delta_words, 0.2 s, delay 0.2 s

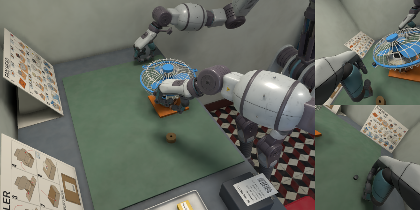R -87 822 1249, 1 100 -1, -92 0 -39, 2, tips 24 40 133, 27 72 135, 9 54 83. L 25 685 727, -19 98 9, 89 21 -41, 11, tips 24 -36 134, 26 -80 136, 9 -54 92. Base. Camera 844, -1 68 73, 100 2 0

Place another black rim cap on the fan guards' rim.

R right 2 up 58 near 64 ccw 6 close 2t500503499i500497499m500501500 L right 0 close 1t500500500i500500500m500500500 B500500500
